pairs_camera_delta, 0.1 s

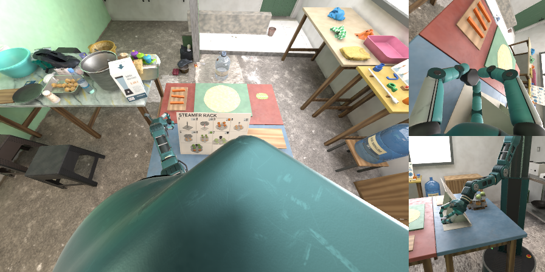R -233 -108 910, 26 -42 87, 91 -19 -37, 26, tips 0 -26 153, 10 6 146, -23 14 152. Base. Head -52 62. Camera 890, 0 -47 -88

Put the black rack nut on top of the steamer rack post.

position x=+0 y=-7 z=-14 grip=-15 thumb thumb_x=+0 thumb_y=+11 thumb_z=-4 index index_x=+0 index_y=+0 index_z=+0 middle middle_x=+15 middle_y=-8 middle_z=-6 | base forward=+0 left=+0 turn_left=+0.0 | head pan=+0.1 tilt=+0.0
